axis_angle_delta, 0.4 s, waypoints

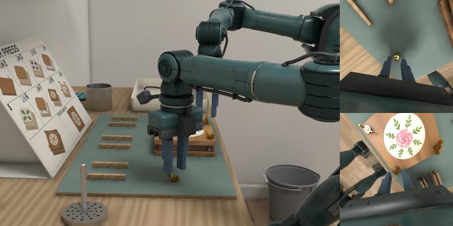R 426 -56 86, 0 0 -100, 95 -33 0, 28. L 514 224 47, 0 0 -100, -77 -64 0, 26. Base. Camera 530 1040 392, 0 -96 -27, -100 0 2

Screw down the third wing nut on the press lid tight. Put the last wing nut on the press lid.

right position: 0.1 -0.1 -1.9; rotation: 0.10 0.09 0.99 1.3
left position: 0.0 0.0 -2.5; rotation: 0.02 0.46 -0.89 0.2
base: 0.0 0.0 0.0
